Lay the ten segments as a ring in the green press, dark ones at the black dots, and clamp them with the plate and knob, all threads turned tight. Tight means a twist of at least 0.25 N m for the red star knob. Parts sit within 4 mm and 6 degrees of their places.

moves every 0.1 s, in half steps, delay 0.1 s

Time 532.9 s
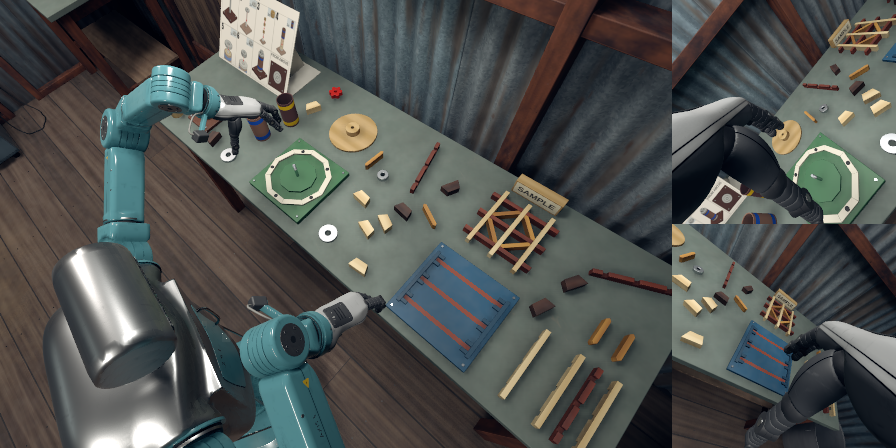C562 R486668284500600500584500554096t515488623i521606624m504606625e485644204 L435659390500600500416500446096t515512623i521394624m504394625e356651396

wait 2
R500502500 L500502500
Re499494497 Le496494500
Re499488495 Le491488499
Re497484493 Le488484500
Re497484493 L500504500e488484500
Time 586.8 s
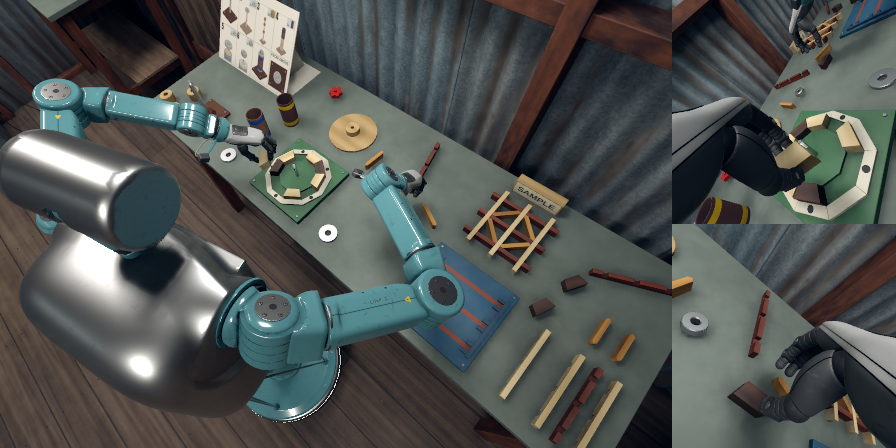C562 R524721380500600500579500561041t516519625i522574625m504575626e525672294 L423706413514599503402514483023t515474624i520437626m504436625e325636406

R500506500 L502508501
R498528499 L501544498498498499500
R498554499 L501582498497496498500
R498562499 L501590498
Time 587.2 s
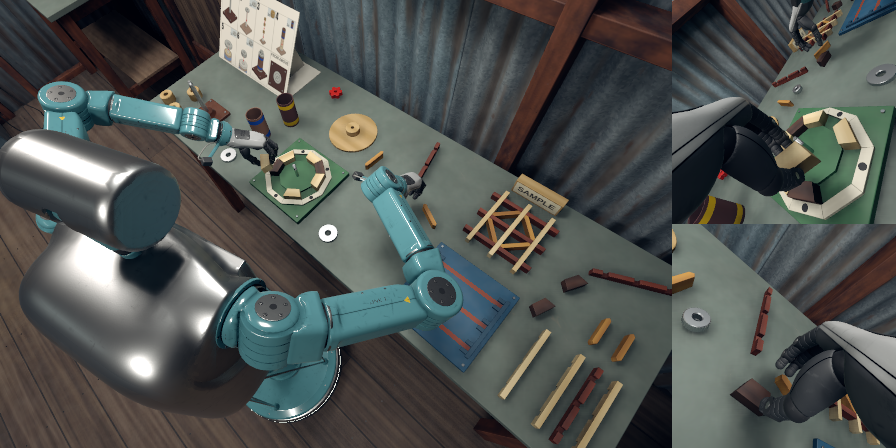C562 R523725380500600500579500561041t516519625i522574625m504575626e524673294 L423712413514599502403514482023t515474624i520437626m504436625e326639407

R498554499 L500574500498498499500
R498544499 L500552500
R500534500 L500536500
R500520500 L501528503
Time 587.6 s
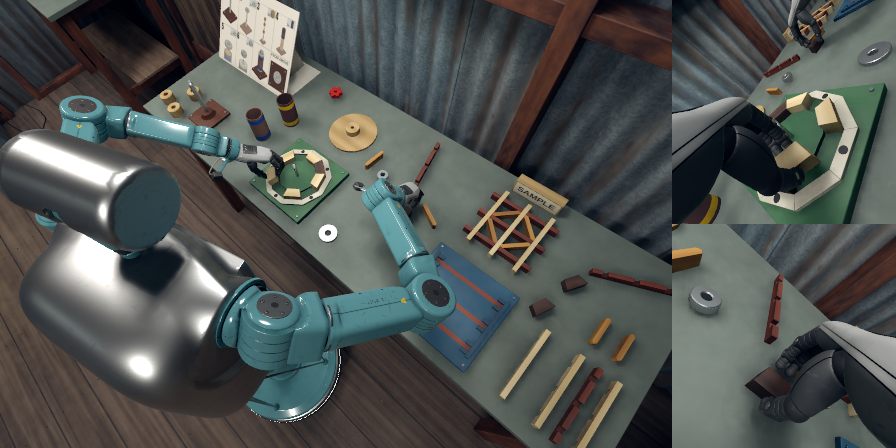C562 R523736380500600500579500561041t516519625i522574625m504575626e522677294 L424726412515599501403515481023t515474624i520437626m504436625e328650407

R500506500 L500526504
L498520503500500504500
L499512502499500509500
R500500500 L504510500497500517500
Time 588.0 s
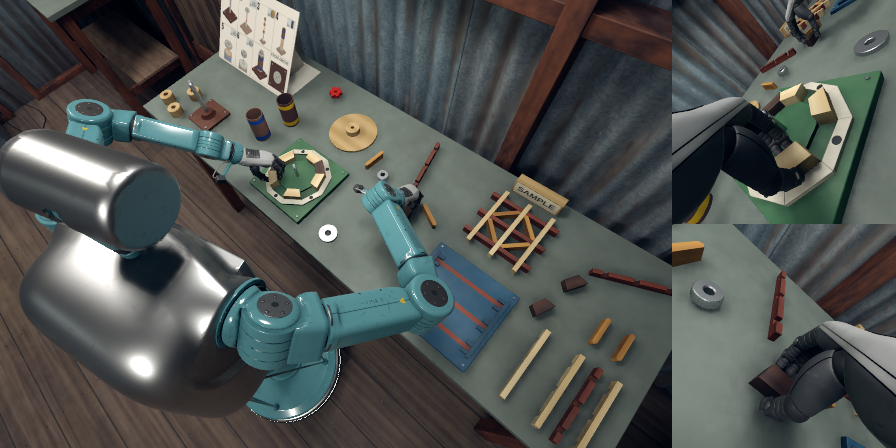C562 R523737380500600500579500561041t516519625i522574625m504575626e521679294 L423731413513599500403513481023t515474624i520437626m504436625e329653407

L509510501496500521500e553466516
L506506501497500517500e538472511
hold
hold
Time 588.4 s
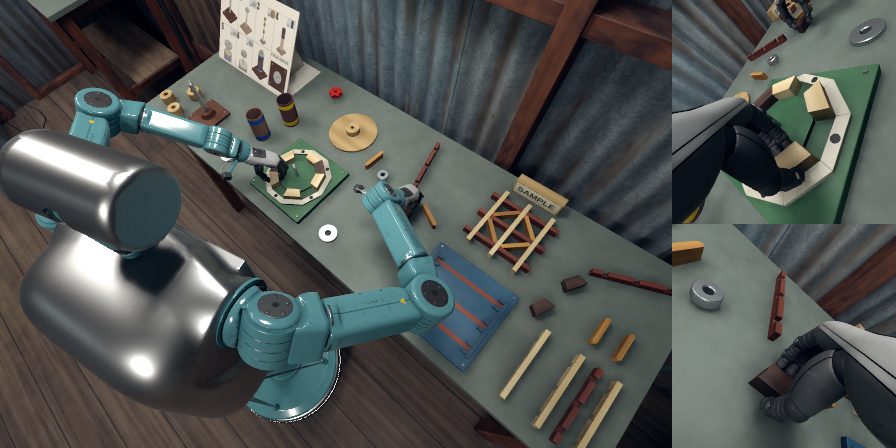C562 R523738380500600500579500561041t516519625i522574625m504575626e521678294 L424733413501600498402501481023t515474624i520437626m504436625e338648410

hold
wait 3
R502500501
hold
hold
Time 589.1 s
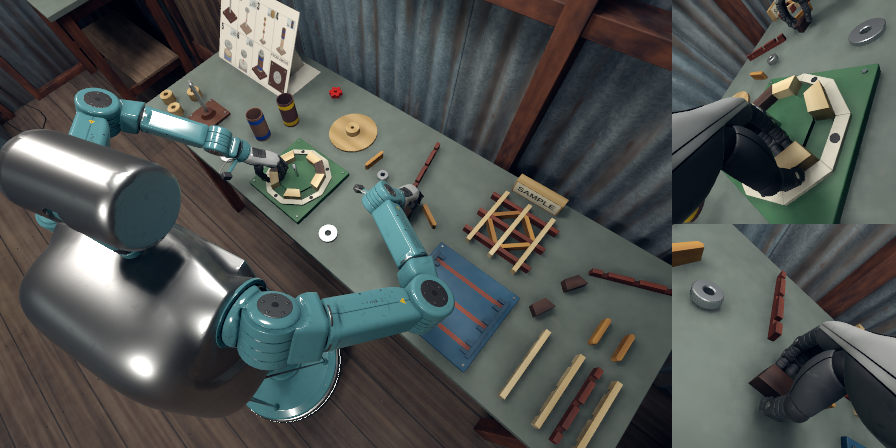C562 R523737380500600500579500561041t515519625i522574625m504575626e521679294 L424733413501600498402501481023t514474624i520437626m504436625e338648410

hold
Rt500505500i499495500m500494500 Lt500491498i500507498m500503499
Lt500501500i500501500m500501500
Rt500505500i500495500m500494500 Li500499500m500499500
Rt500505500i500495500m500494500 Lt500501500i500498500m500498500
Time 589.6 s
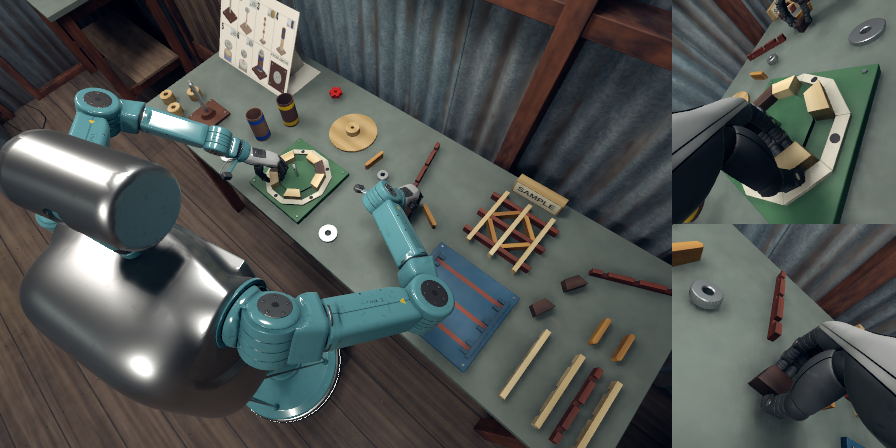C562 R523737380500600500579500561032t516523625i521570625m504570626e521679294 L424733413501600498402501481025t514476624i521436626m504435625e338648410

Rt499505500i500495500m500494500 Lt500501500i500498500m500497500
Rt499505500i500495500m500494500 Lt500502500i500497500m500497500
Rt499500500m500500499 Lt500507500i500489499m500492500
Rt500508498i500496499m500497499 Lt501506500i500488499
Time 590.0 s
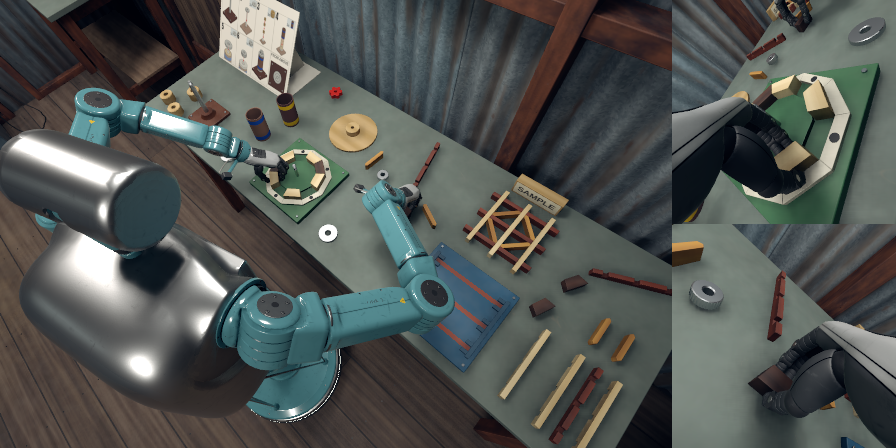C562 R523737380500600500579500561025t515525625i521565626m504565626e521679294 L424733413501600498402500481033t514479624i521431626m504430625e338648410

Rt501516496i500492498m500495498 Lt501503500i500492499
Rt502521493i499489496m500493497 Lt501499500i500499500
R500486500t502519494 L500484500t500499500
R502460501t502520494i499487496m501492497 L500458500
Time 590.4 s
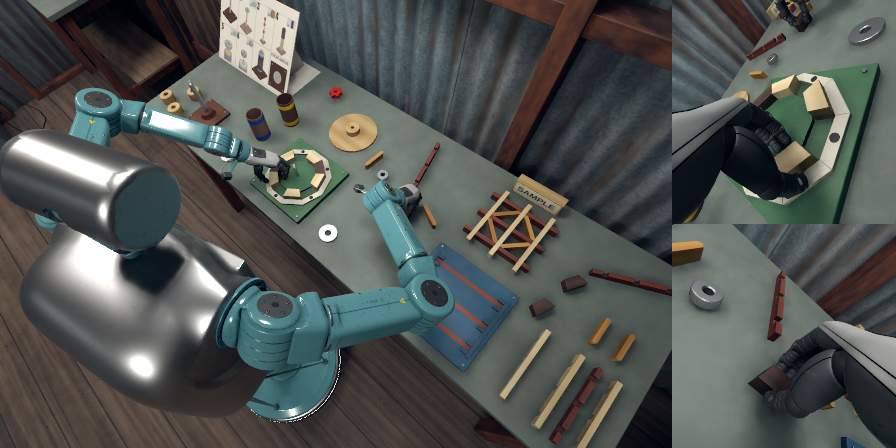C562 R523737380500600500579500561022t515527624i521565625m504565625e521679294 L424733413501600498402500481041t515481624i521424625m504426625e338648410

R493434503e513472506 L479442504500504500500i501501500
R475420506e512468512 L445446509500510500500e439464484
R451426512501498498500 L416464515500512500500i500501500e407486472
R423450519502496497500 L402480515500514500500e405504464
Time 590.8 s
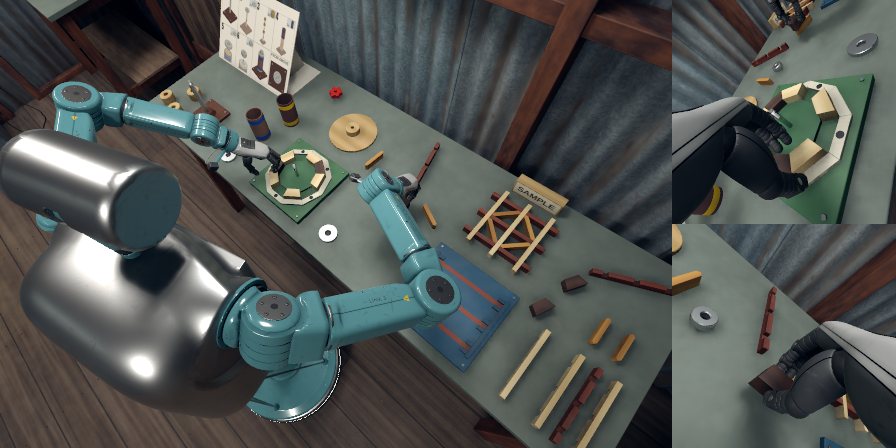C562 R520723381500600500579500561022t515527624i521565625m504565625e523674295 L417722414501600498401501485041t515481624i521425625m504425625e331641408

R406474520502496497500 L397494515502516501500
R400490522502496497500 L398498518502516501500
R399498523502496497500 L396502517502516501500
R398500525504496498500 L398502518502516501500
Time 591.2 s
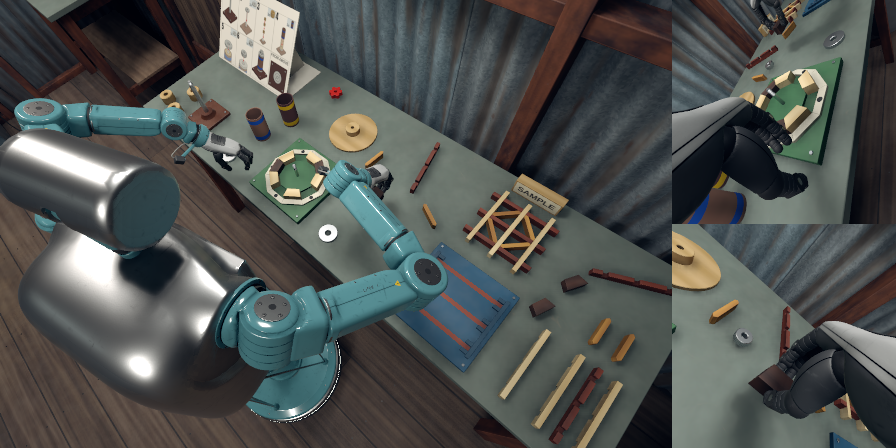C562 R498718386503600503577496564022t515527624i521565625m504565625e517677307 L392720418501600499400501497040t515481624i521426625m504425625e307643396

R398500525503494499500e456516562 L398502518502516501500
R399500523501494498500e453512563 L398502518501518503500
R399500523502496497500e446514563 L406502516499516502500
R399500523502496497500e438514560 L423502512500512500500
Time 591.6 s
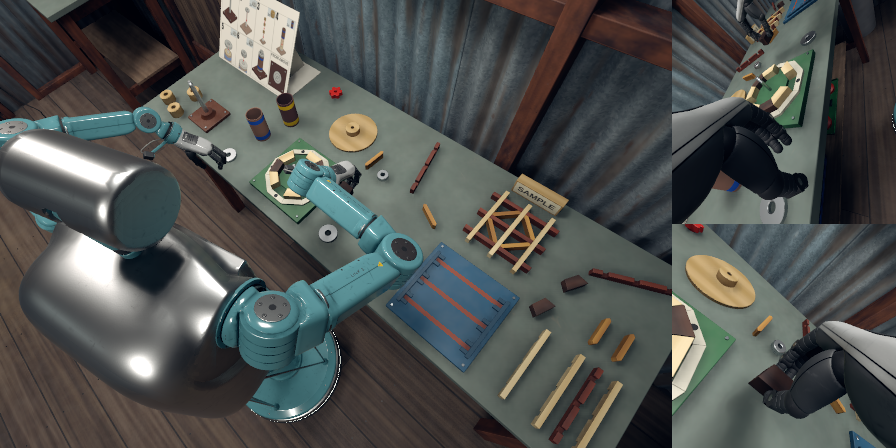C562 R479718390504600504575494566022t515527624i521565625m504565625e510679317 L373721421500600500400500507040t515481624i521426625m504425625e297645388

R399500523504496498500e433510557 L448502508502508501500
R399500523504496498500
R399502523502494497500
R399506523502494497500
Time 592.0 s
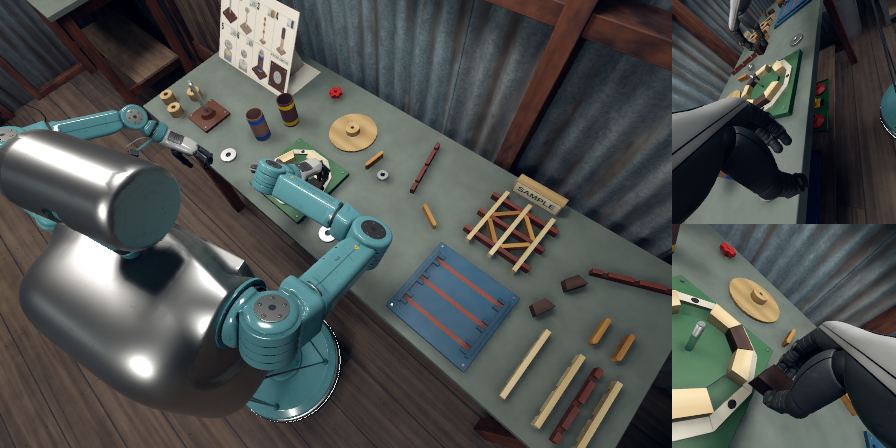C562 R457718395507600507573491568022t515527624i521565625m504565625e495682329 L364721423500600500401500512040t515481624i521426625m504425625e293645383

R399512523504496498500e420500543 L500500500
R402516523504496498500e423484542
R413520520502496497500e428484534
R430524516501496498500e436496520
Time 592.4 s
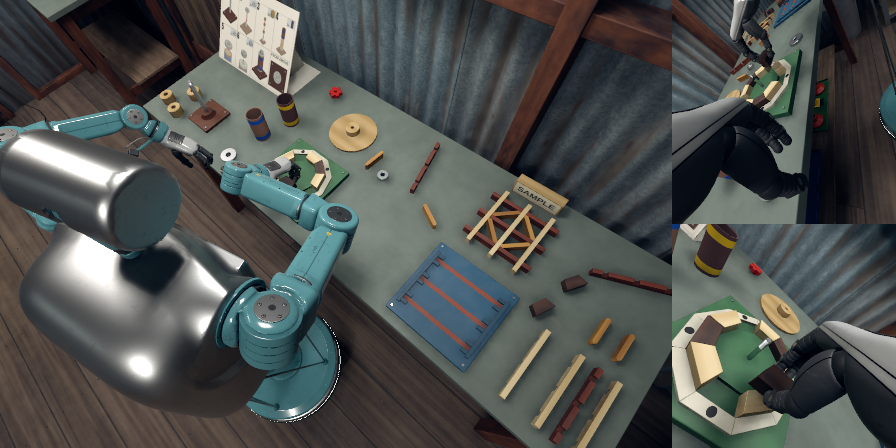C562 R436721400509599509570487570022t515527624i521565625m504565625e478681338 L364721423500600500401500512040t515481624i521426625m504425625e293645383

R452518510503496499500e456504511
R478508505
hold
hold
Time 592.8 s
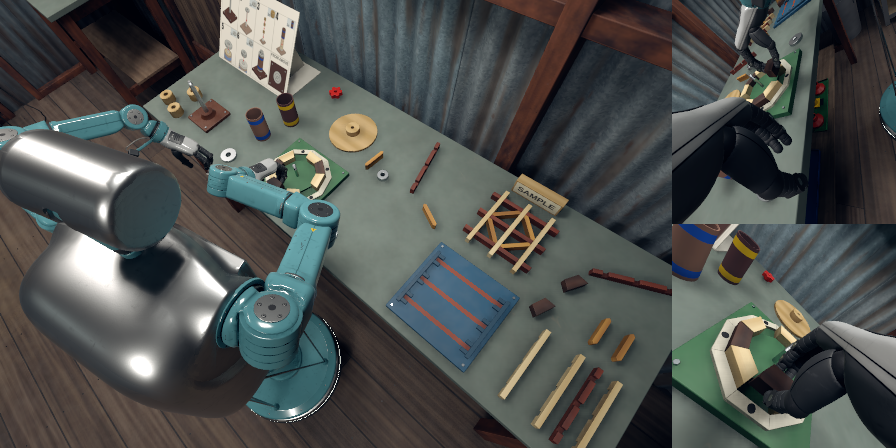C562 R428724402510599510569486571022t515527624i521565625m504565625e468681341 L364721423500600500401500512040t515481624i521426625m504425625e293645383

hold
R500514500
R502526501501498498500
R504528505
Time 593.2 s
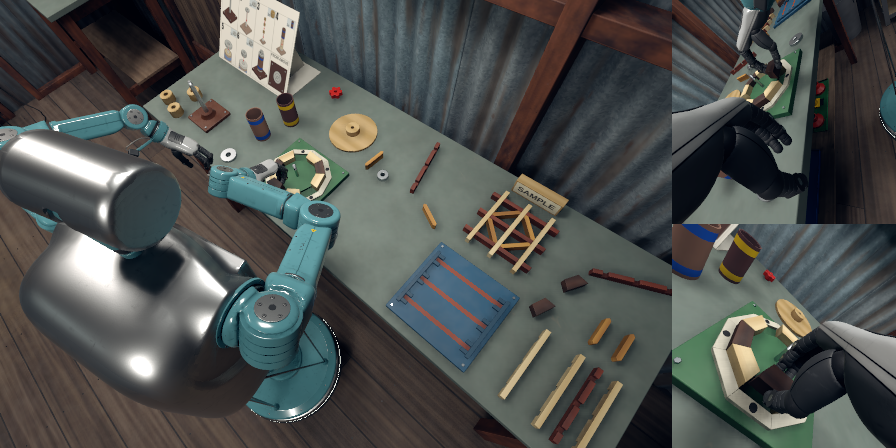C562 R428726402510599510568486572022t515527624i521565625m504565625e468681341 L364721423500600500401500512040t515481624i521426625m504425625e293645383

R506522506
R504518505
R502514501
R500512500498500503500
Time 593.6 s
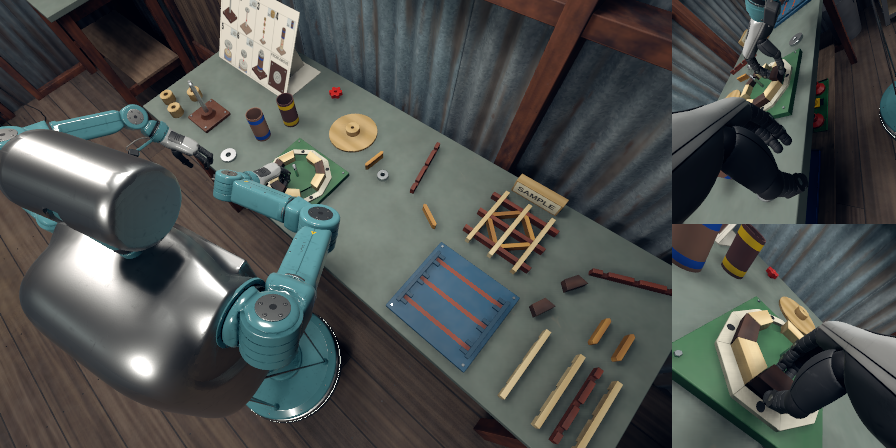C562 R429730403510599511568485572022t515527624i521565625m504565625e468683340 L364721423500600500401500512040t515481624i521426625m504425625e293645383

R500510500494500506500
R503510502488500512500
R504510505483500516500
R502506504488500512500
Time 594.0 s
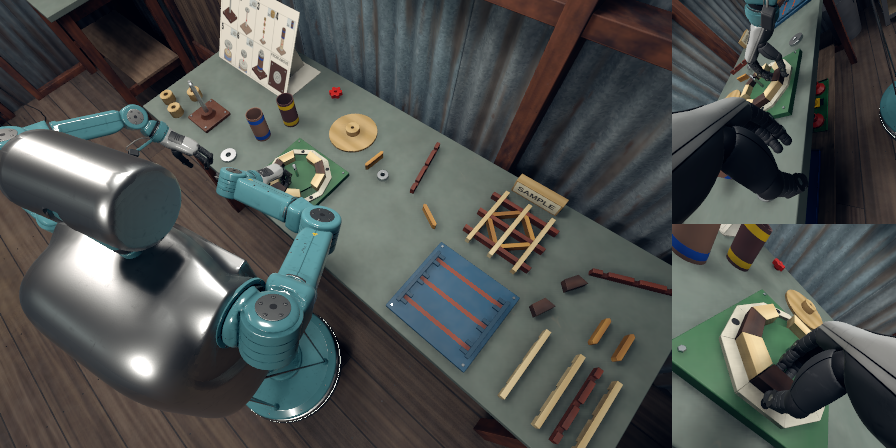C562 R429733403504600504568494573022t515527624i521565625m504565625e469684339 L364721423500600500401500512040t515481624i521426625m504425625e293645383

R502502501
hold
hold
Rt501510498i500494498m500496499
R500502500t500501500i500499500m500499500
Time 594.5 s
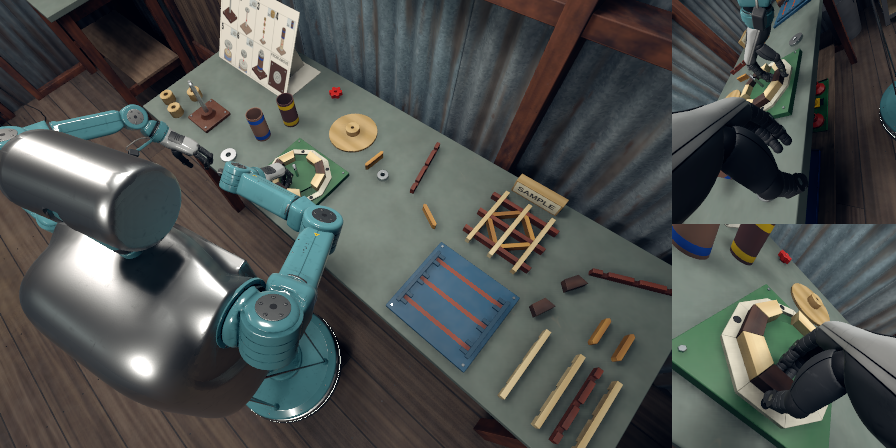C562 R429733403501600501569499573022t515527624i521565625m504565625e469684339 L364721423500600500401500512040t515481624i521426625m504425625e293645383

Rt500499500i500501500m500501500
Rt500498500i500501500m500502500
Rt500498500i500502500m500502500
Rt500497500i500503500m500503500
Rt500492500i500508500m500507500
Rt500490500
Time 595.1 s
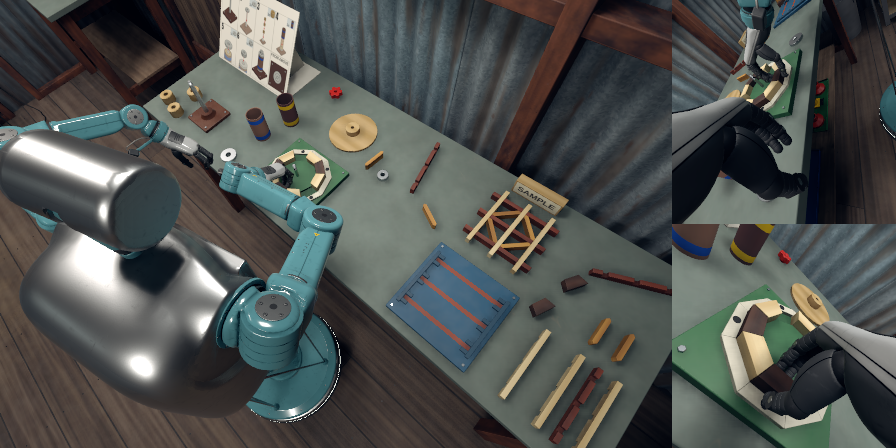C562 R429733403501600501569499573029t516525624i521569626m504569626e469684339 L364721423500600500401500512040t515481624i521426625m504425625e293645383

Rt500491500i500504500
Rt499493500
Rm500502499
Rt500502500
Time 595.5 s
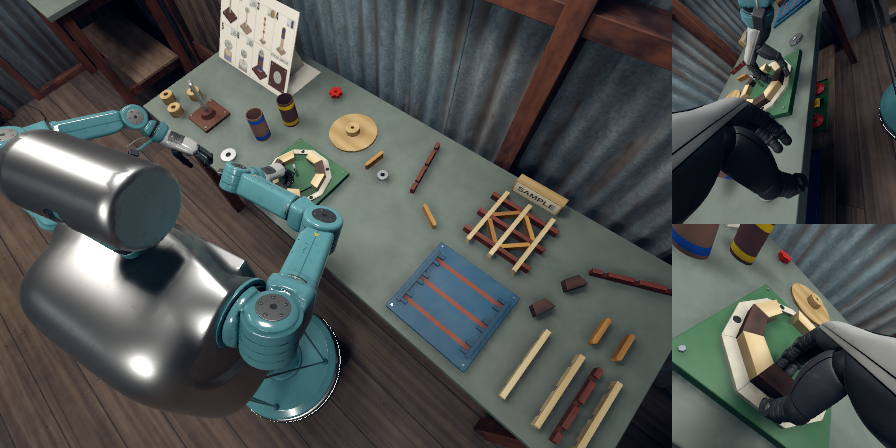C562 R429733403501600501569499573043t515516624i521575626m504573626e469684339 L364721423500600500401500512040t515481624i521426625m504425625e293645383

R500484500t500504500e508480510 L515500495500502500500
R503454499t500504500m500500501e518460520 L542498488500508500500
R521440489497490501500e543468507 L572498478500512500500
R551446474497476501500m500499500e580486483 L594498473500514500500
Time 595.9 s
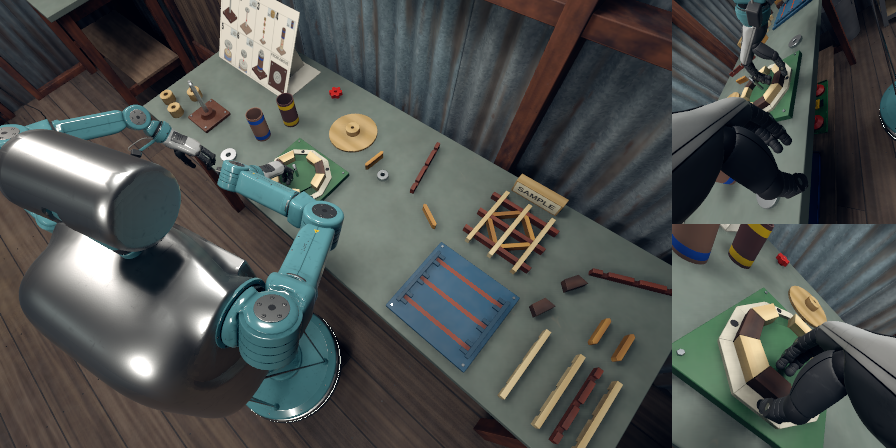C562 R429729403501600501569499573042t515518624i521574626m504575625e471680341 L368721422500600500401500514040t515481624i521426625m504425625e295645386

R575464461500466500500t500501500e609492463 L604498467500516500500
R582482456500462500500e615490448 L610498466500518500500e572490558
R581494455498460499500e611488436 L607498466500518500500e581490556
R581498455497460501500e605484428 L604500467500518500500e586492552
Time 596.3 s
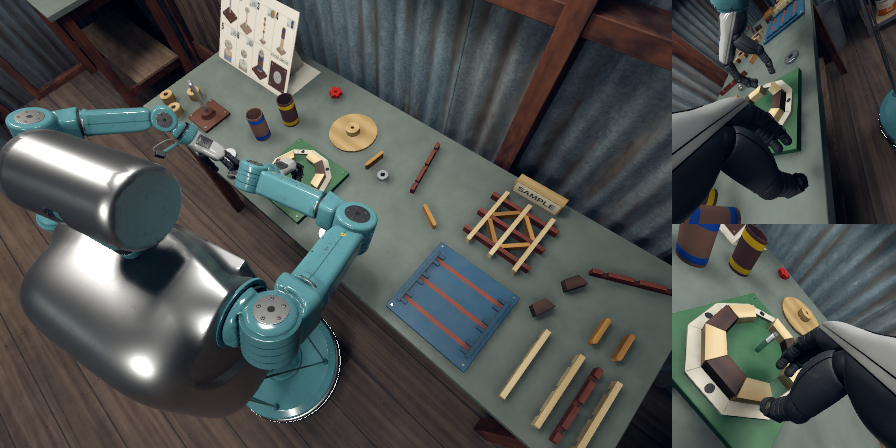C562 R442721396501600501551499586040t515519624i521574626m504574625e491677335 L389721415500600500403499526040t515481624i521426625m504425625e307644397

R582500456497462501500e598480419 L604500467500516500500e591498546
R582500456500462500500e591474412 L606500468499516497500e596500539
R582502456500462500500e582470407 L607500466499518497500
R581502455497460501500e571466403 L604500467500518500500
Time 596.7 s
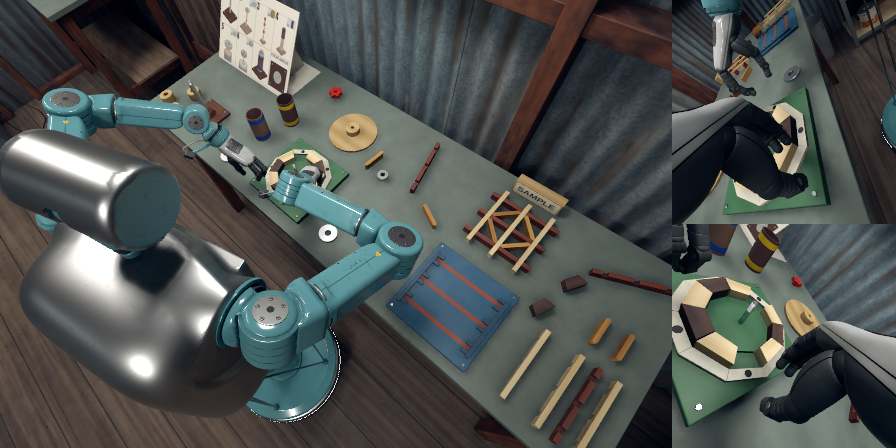C562 R460720387501600501524499597040t515519624i521574626m504574625e513673318 L412720408500600500407500538040t515481624i521426625m504425625e327643407

R582500456497460501500e562460402 L606498468500516500500
R582500456500462500500e551458404 L606500468501516498500
R582502456500462500500 L604502467501516498500
R582500456500460500500 L606500468501518498500
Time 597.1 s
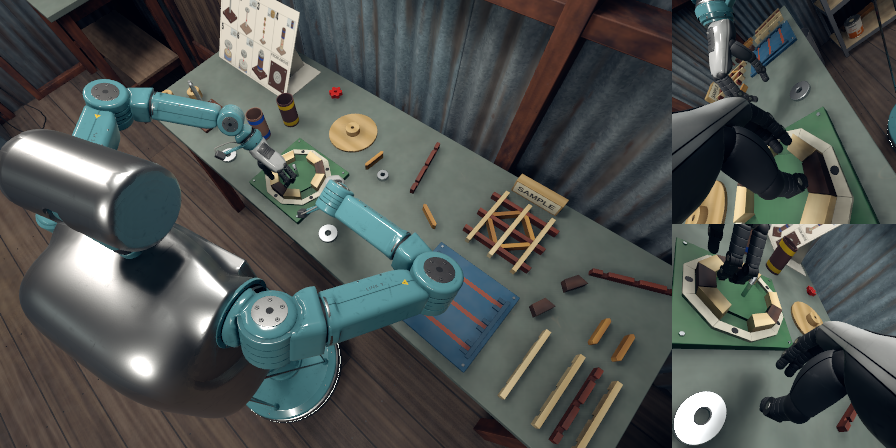C562 R477721377501600500495500600040t515519624i521574626m504574625e526665297 L434721402499600500413499550040t515481624i521426625m504425625e350644411

R582500454497460501500 L596502469500516500500
R582500456498460499500 L578502475500512500500e579516482
R582502456500460500500 L552500484499508497500e553508485
R582502456500460500500 L523500493
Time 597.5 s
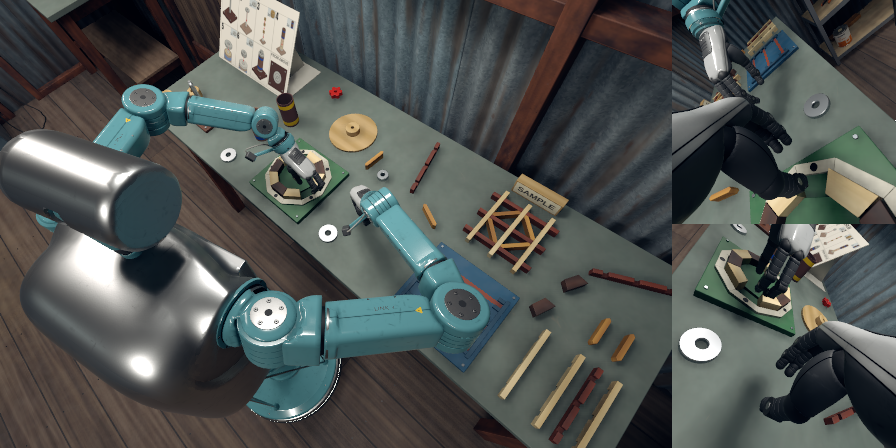C562 R497721367501600500463500593040t515519624i521574626m504574625e531655278 L456721395499600500420500560040t515481624i521426625m504425625e373649408

R573502460500464500500
R559502468500470500500
R538502479500478500500
R516502489
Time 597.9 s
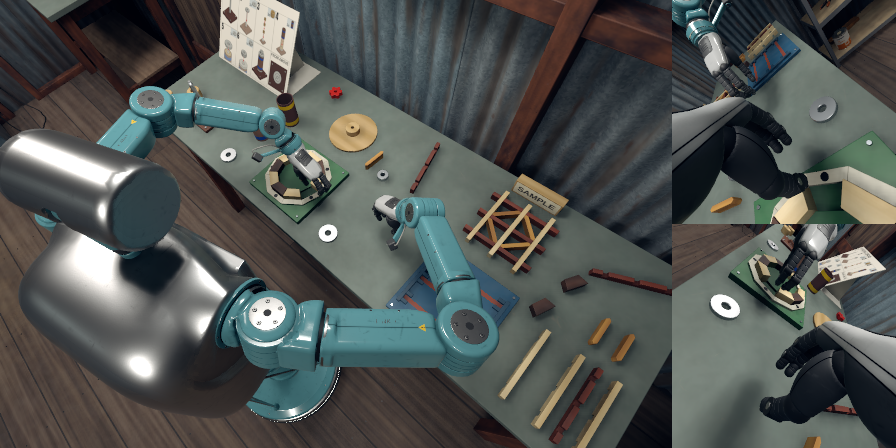C562 R511721360500600500444500583040t515519624i521574626m504574625e531654272 L458721394500600500420500560040t515481624i521426625m504425625e373649408

R504500498
R500500500498500499500
hold
hold
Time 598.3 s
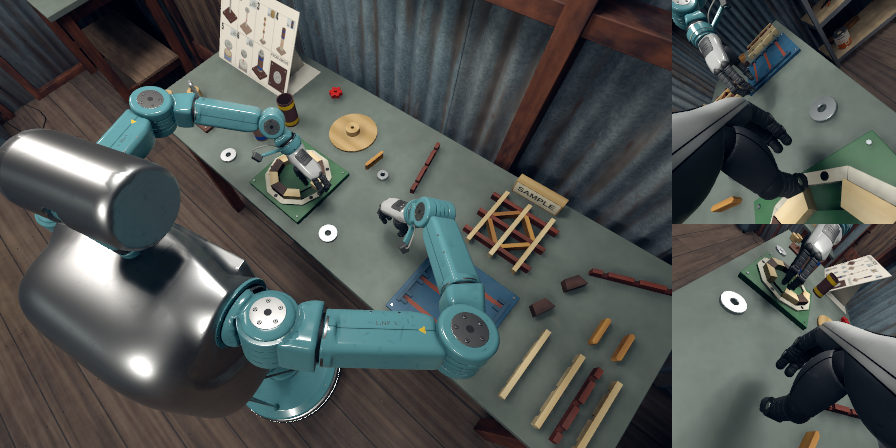C562 R513721358500600500440500580040t515519624i521574626m504574625e531654272 L458721394500600500420500560040t515481624i521426625m504425625e373649408

B501498499
B503492495
B506484489
B509475483
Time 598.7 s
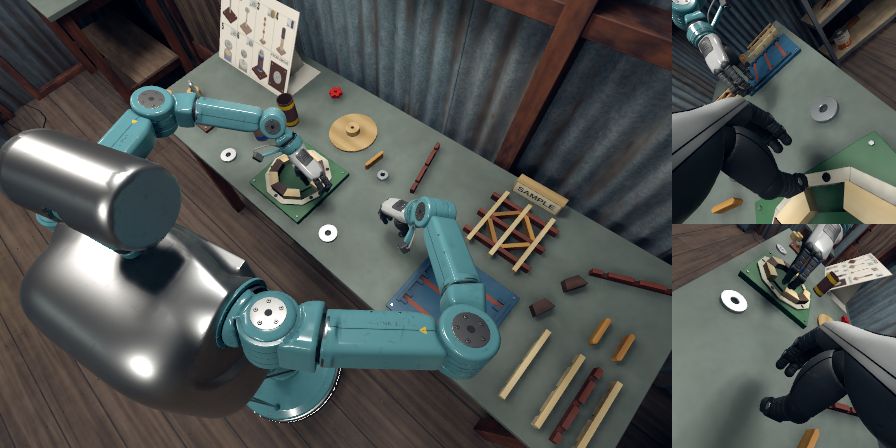C562 R516721357501600500441501580040t515519624i521574626m504574625e535654269 L460721394501600500421501561040t515481624i521426625m504425625e378649408

B511467477
B513460472
B515453468
B517448464
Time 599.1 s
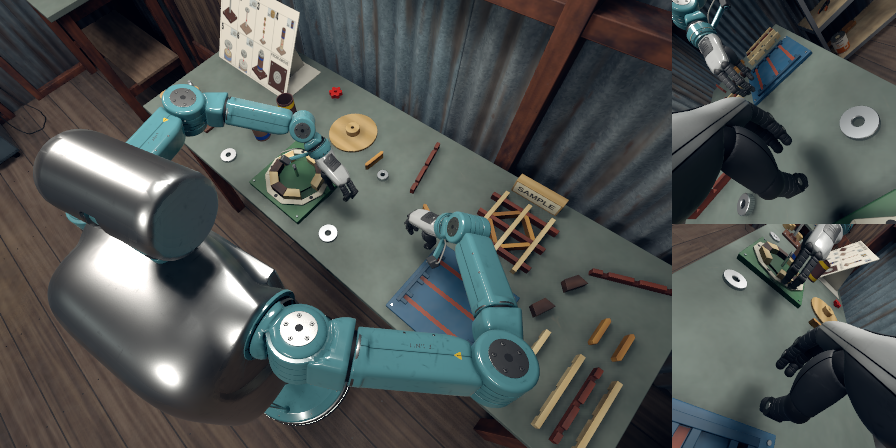C562 R536721344501600500447501585040t515519624i521574626m504574625e550654254 L484721385501600500426501567040t515481624i521426625m504425625e406649405

B518443461
B519439459
B520437457
B520436456
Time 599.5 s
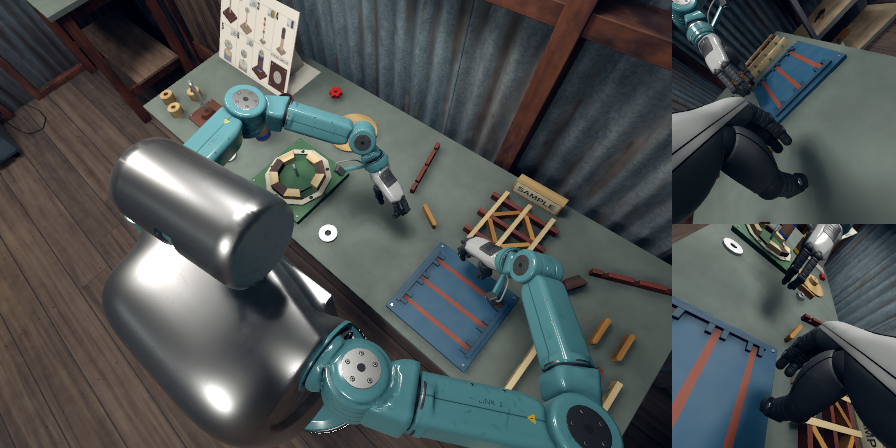C562 R564721324501600500456501590040t515519624i521574626m504574625e565654236 L516721370500600500433501574040t515481624i521426625m504425625e436649400

B520435455
L500500500 B520436456
B519438457
B518441460
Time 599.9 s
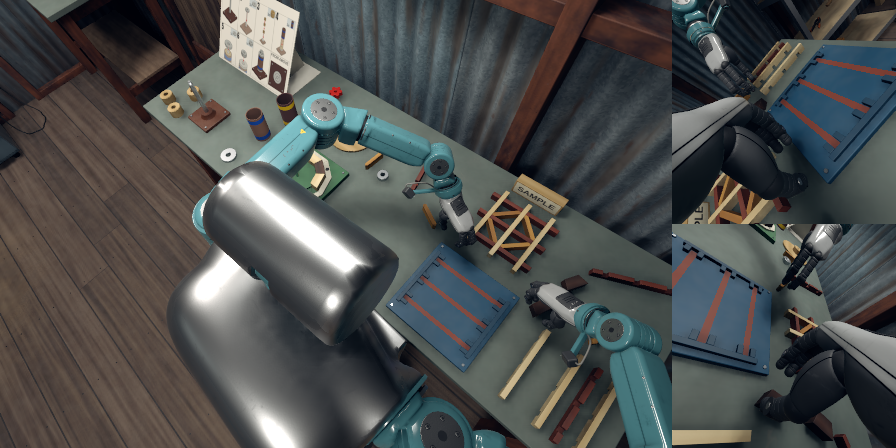C562 R596721294500600500469500595040t515519624i521574626m504574625e585654207 L555721346500600500444500583040t515481624i521426625m504425625e479649386

B517446463
B516451466
B514457470
B512464475
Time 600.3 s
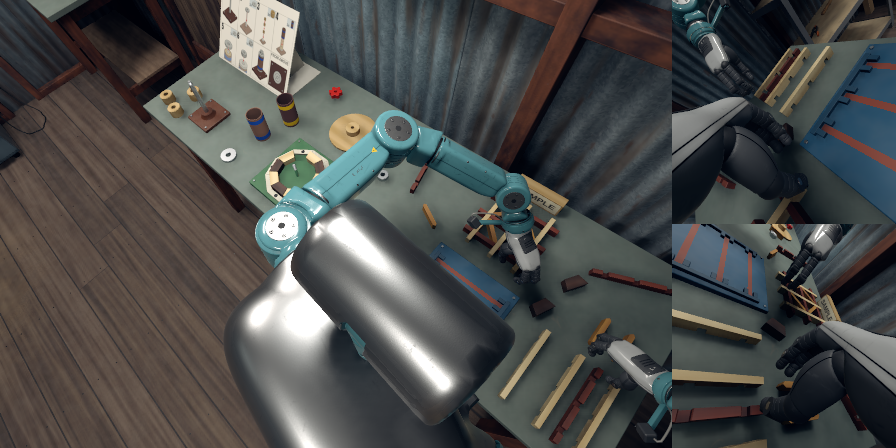C562 R620721265500600500480500598040t515519624i521574626m504574625e598654179 L585721321500600500454500589040t515481624i521426625m504425625e515649370

B510471480
L496500502500500500500 B507479485
B504488491
hold
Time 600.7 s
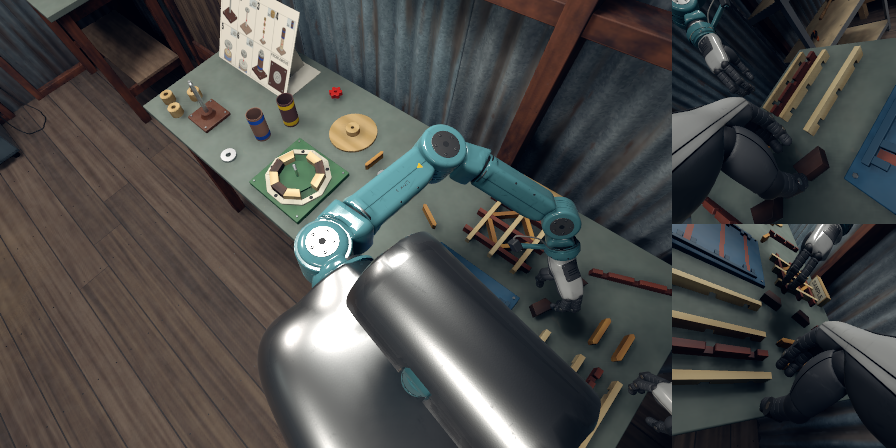C562 R631721247500600500487500599040t515519624i521574626m504574625e604654164 L601721306500600500460500592040t515481624i521426625m504425625e533649360

hold
R498498503
hold
hold
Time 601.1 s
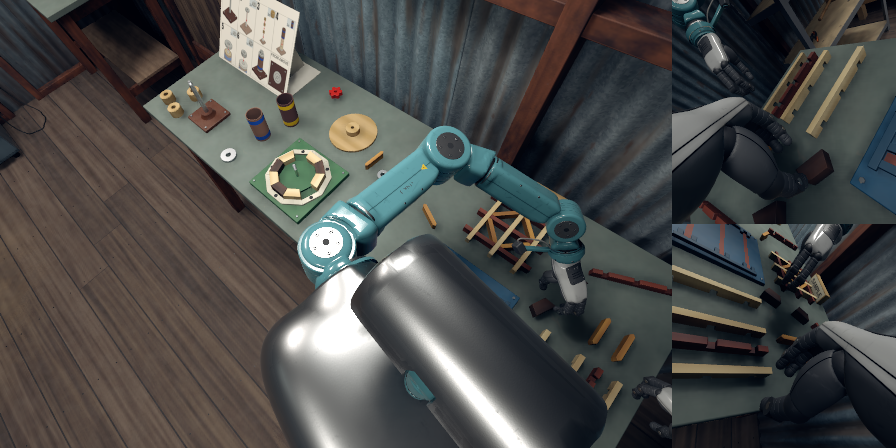C562 R631721247500600500487501599040t515519624i521574626m504574625e605654163 L601721306500600500461500592040t515481624i521426625m504425625e535649359

hold
L500500500
hold
hold
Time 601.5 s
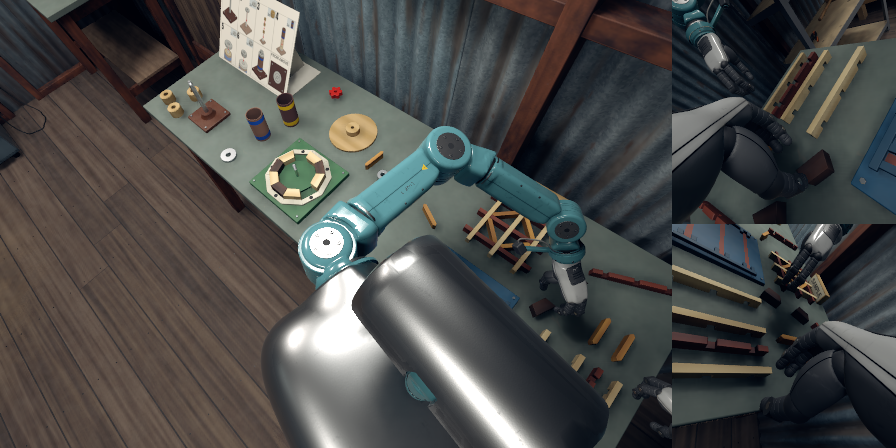C562 R631721247500600500487500599040t515519624i521574626m504574625e605654163 L601721305500600500461500592040t515481624i521426625m504425625e535649359

hold
L500504500
L499528497
L500554496
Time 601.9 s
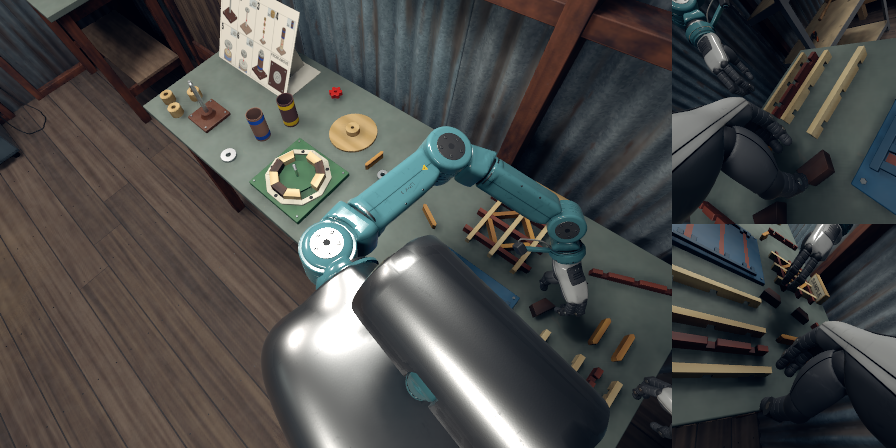C562 R632721247500600500487500599040t515519624i521574626m504574625e605654163 L601721305500600500461500592040t515481624i521426625m504425625e535649359

L500562496
L499552497
L499542497
L500534500
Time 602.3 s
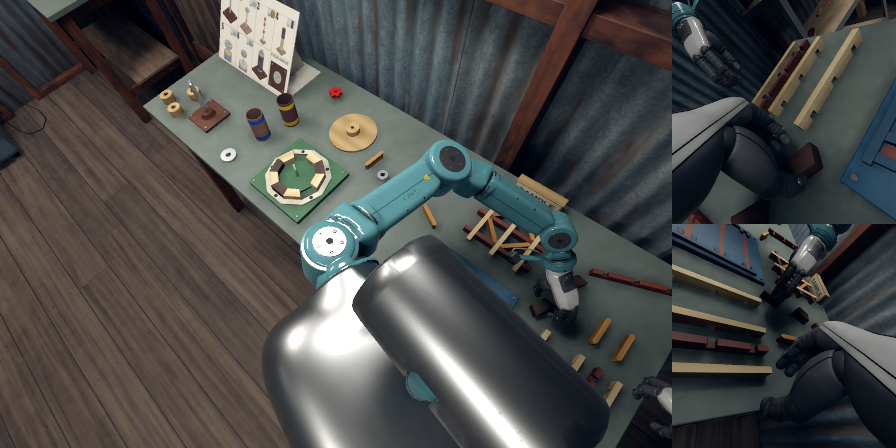C562 R632721247500600500487500599040t515519624i521574626m504574625e605654163 L601733304500600500461500592040t515481624i521426625m504425625e536657356

L500522500e504508493
hold
hold
hold
